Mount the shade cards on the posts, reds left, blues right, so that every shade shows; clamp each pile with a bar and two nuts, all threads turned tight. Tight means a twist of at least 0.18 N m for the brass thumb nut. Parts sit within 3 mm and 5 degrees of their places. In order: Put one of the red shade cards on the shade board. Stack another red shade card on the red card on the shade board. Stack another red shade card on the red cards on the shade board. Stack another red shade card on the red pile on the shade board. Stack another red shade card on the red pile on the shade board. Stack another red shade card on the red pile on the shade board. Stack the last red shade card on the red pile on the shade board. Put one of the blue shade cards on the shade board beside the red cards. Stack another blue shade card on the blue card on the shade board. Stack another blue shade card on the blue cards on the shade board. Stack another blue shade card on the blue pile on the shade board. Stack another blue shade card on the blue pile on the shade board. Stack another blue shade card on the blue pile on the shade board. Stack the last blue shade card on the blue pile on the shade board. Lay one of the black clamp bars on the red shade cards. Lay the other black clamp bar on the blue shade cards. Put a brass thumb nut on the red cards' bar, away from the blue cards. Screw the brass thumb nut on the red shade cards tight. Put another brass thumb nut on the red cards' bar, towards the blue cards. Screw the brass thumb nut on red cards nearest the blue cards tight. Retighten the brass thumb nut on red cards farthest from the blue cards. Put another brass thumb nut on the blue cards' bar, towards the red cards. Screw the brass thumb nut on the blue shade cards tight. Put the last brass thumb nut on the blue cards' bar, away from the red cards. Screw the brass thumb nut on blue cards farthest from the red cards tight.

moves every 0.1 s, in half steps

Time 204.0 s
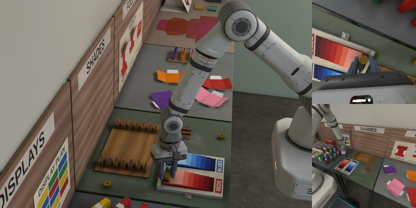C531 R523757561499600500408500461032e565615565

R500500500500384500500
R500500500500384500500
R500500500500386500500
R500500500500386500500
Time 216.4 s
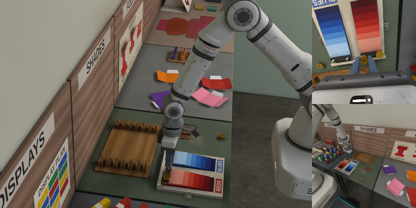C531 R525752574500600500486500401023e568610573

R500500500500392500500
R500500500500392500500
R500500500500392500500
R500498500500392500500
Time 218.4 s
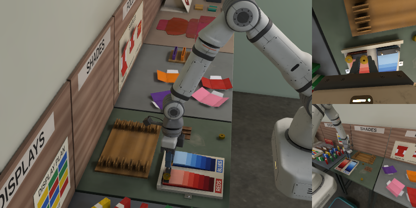C531 R525752574500600500524500597023e568611573

R500510500
R500514500501498502500
R501516502
R500518500500508500500
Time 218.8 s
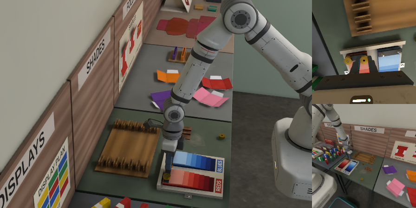C531 R525755574499600500523500597023e566613573

R500512500500548500500
R502504499499588498500
R502504499498610501500
R502504499498614501500
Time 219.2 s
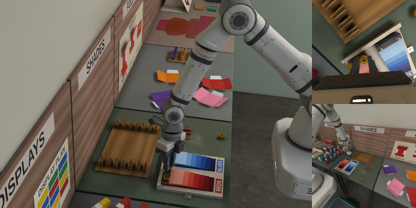C531 R525756574499600500569500572023e565613573

R500504500498616501500
R499504498498616501500
R499504498498616501500
R499504498498616501500
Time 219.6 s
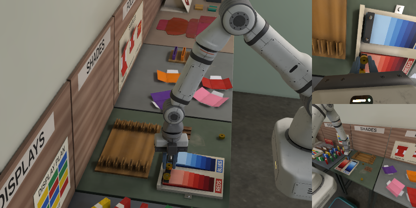C531 R525756574500600501600500497023e565613573

R499504498498616501500
R499504498498616501500
R499504498498616501500
R499504498499616503500
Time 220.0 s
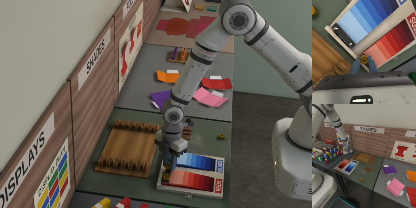C531 R525756574500600500565500424023e565614573

R499504498501616502500
R497504499501616502500
R497502499501616502500
R498502501501616502500
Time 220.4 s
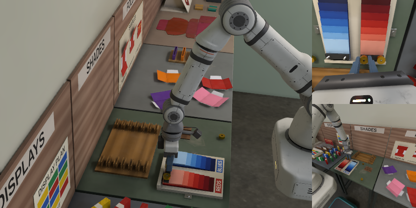C531 R525756574500600500486500401023e565614573

R498502501501616502500
R498502501501616502500
R498502501501616502500
R498502501500616500500
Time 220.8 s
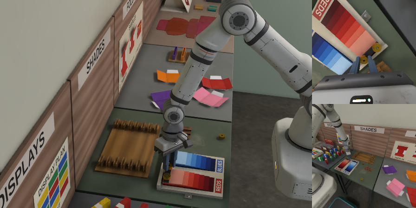C531 R525756574500600500417500444023e565613573

R498502501500616500500
R498502501501614502500
R500502500500614500500
R500502500500616500500
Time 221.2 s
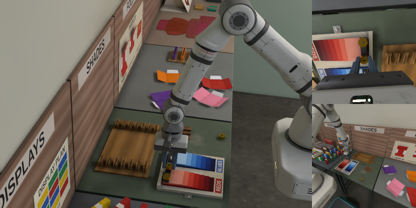C531 R525756574500600500403500523023e565613573

R500502500500616500500
R500502500500616500500
R500502500500616500500
R500502500500608500500
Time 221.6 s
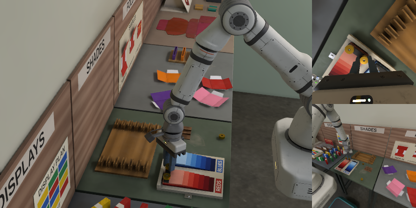C531 R525756574499600500453500588023e565613573

R500502500500570500500
hold
hold
hold
R500502500500500500510
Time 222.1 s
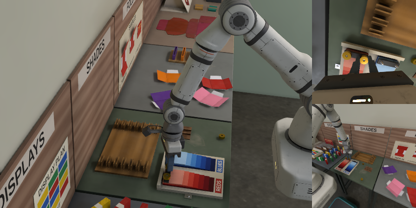C531 R524756574499600500481500598023e565613573

R500502500500500500509
hold
hold
hold
hold
